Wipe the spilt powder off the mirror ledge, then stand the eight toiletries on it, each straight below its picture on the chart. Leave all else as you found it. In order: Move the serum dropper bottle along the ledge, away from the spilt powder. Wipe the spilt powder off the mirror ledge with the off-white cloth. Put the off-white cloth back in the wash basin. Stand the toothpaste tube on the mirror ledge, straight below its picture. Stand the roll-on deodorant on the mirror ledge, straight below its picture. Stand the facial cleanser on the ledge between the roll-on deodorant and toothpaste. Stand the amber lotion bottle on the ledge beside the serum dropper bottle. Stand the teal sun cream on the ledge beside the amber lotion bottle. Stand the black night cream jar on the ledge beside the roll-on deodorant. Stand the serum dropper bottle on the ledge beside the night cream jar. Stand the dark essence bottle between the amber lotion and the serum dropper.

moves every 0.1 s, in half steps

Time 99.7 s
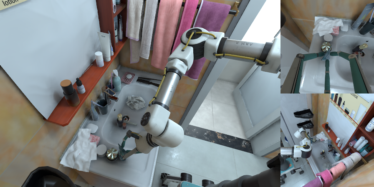C548 R492669311447584510554525580022t500483700i515508700m484510700e558569379

Rt500501500i496497500m500499500
Ri495498500m499499500
Rt500504499i498499499m503497499
Rt500509497i495496497m509495497
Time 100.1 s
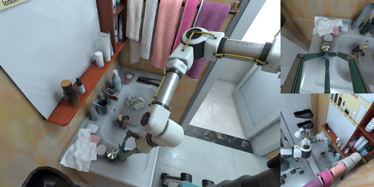C548 R491669311447584510554525580019t500483700i511507699m484510700e559569379

Rt500513496i491493496m514492495
Rt500513496i490492496m514490495
Ri491492496m506491497
Ri494491496m500491499
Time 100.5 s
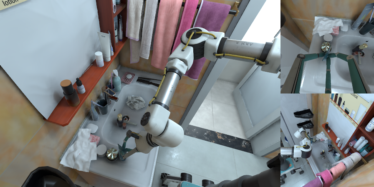C548 R492669311447584510554525580009t500485699i507506698m495508697e558569379

Rt500511496i495491497m498491499
hold
Ri497491497m498491499
hold
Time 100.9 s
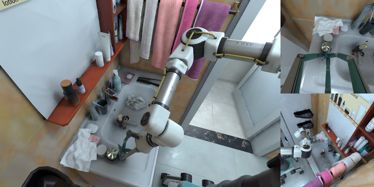C548 R491669311447584510554525580009t500485699i506505697m494507697e558569379

R502494497t500512496i498491498m497491500
R505476496
R509452494e502470511
R517420490502498501500i499491498e501448518
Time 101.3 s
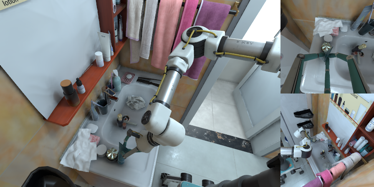C548 R492665311447584510554525580009t500485699i506505697m492505698e559567380

R523394485503494500500
R526374482504490498500
R519360484505486496500
R500354490508482496500t500512496i500490498
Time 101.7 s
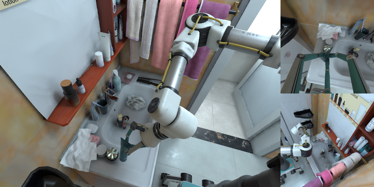C548 R495646309447584509550523584009t500485699i506505697m492505698e559557382

R477354498508480496500
R452360507509480494500e512414514
R432366515508480496500e513416509
R420374521508480496500
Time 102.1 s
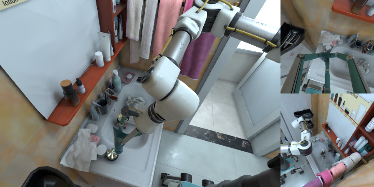C548 R490628310448585507542518589009t500485699i506505697m492505698e560543384

R411380524508480496500
R404384526506480495500
R400388528505480496500
R397390529507480498500
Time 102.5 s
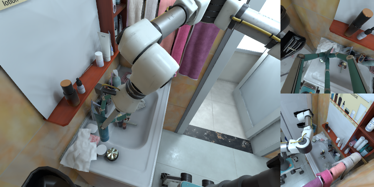C548 R473608315450587505532513594009t500485699i506505697m492505698e560534383

R398392531507480498500
R393394531507480498500
R393402531507480498500
R391418530506482499500
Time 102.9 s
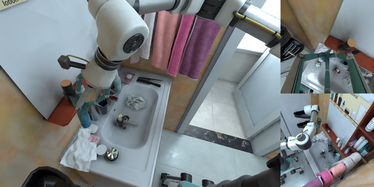C548 R459594320452588503523510597009t500485699i506505697m492505698e558530379

R395436527506484499500
R411458524504488501500
R430474518
R456486512
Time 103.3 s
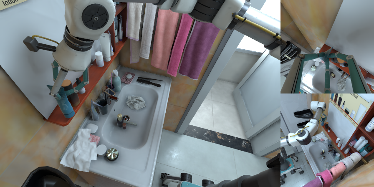C548 R442586324453588501516507598009t500485699i506505697m492505698e552529372

R479492505500498503500
hold
Rt500513496i501491499
hold
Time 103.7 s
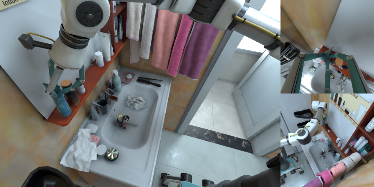C548 R440585325452588501515507599009t500485699i506505698m492505698e552530370

hold
R484502498508500503500
R469506502515500503500
R464516501516500505500
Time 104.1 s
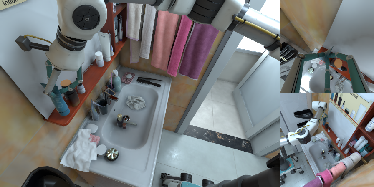C548 R439586326451587503515505599009t500485699i506505698m492505698e550530369

R471522499
R485528497508500503500
R496526499
R501526498
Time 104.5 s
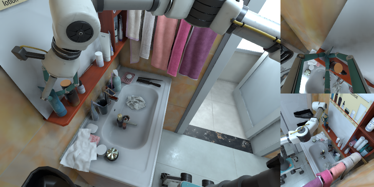C548 R435591326450586508515500599009t500485699i506505698m492505698e548531365

R502522497
R501514498
Rt500510497i500494499m499495499
Rt500503499i500498500m500498500
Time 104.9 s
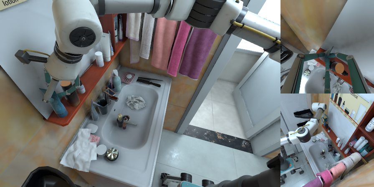C548 R435592326449586508515500599009t500485699i506505698m492506698e548532366

Rt500499500i501500500m499500500
Rt500498500i501500500m498500500
Rt500498500i502501500m497501500
R502500497t500499500i502501500m497501501
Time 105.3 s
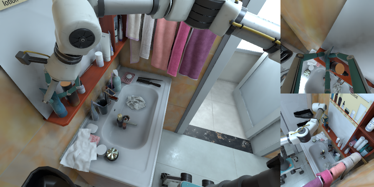C548 R434593326450586508515499599014t500482699i508507698m490507698e548532366

Rt500497500i504502500m495502501
Rm496501500
hold
Rt500501500i504501500m498501500
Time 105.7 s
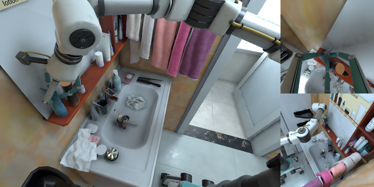C548 R435593326450586508515499599021t500479699i511508698m486508698e548532366

Ri505502501m497501501
R502496497i505502501m497501501
R502494497i503501501m498501501
R501494496i502500501
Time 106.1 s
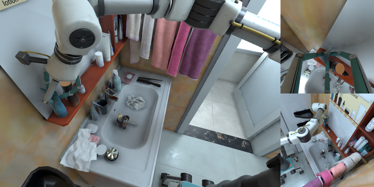C548 R435593326450586508515499599026t500480699i516510699m483510699e548532366

R501494496
R502494494t500499500m499500500
hold
R502494494
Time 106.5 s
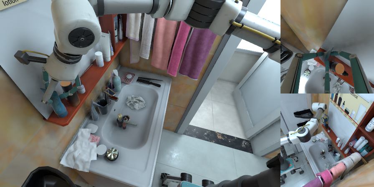C548 R434592326450586508515499599028t500479699i517510700m482510699e548532366

hold
R501494496
R502494497
hold
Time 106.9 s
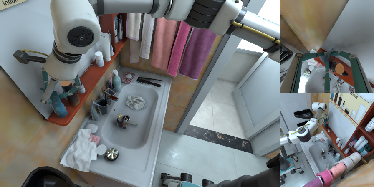C548 R434592326450586508515499599028t500479699i517510700m482510699e548532365

hold
hold
R516474495
R529454491
R539436491
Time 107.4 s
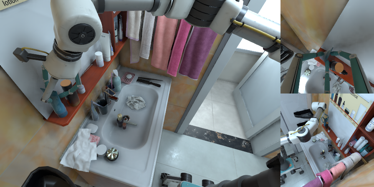C548 R436589326449586508515499599028t500479699i517510700m482510699e549530366

R543440492t500497500i503502500m497502500
R546456494498502499500t500491500i508505500m492505500
R552484496494506498500t500486500i512507500m488507500
R566518499486516499500t500484500i514508500m486508500e530500547
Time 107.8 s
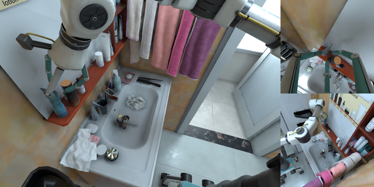C548 R442582325449586508515500599041t500472699i523513700m477513699e552526370

R582552500478526499500t500487500i513507500m488507500
R587580499471534499500t500492500
R585600496470536498500
R574612490468538496500
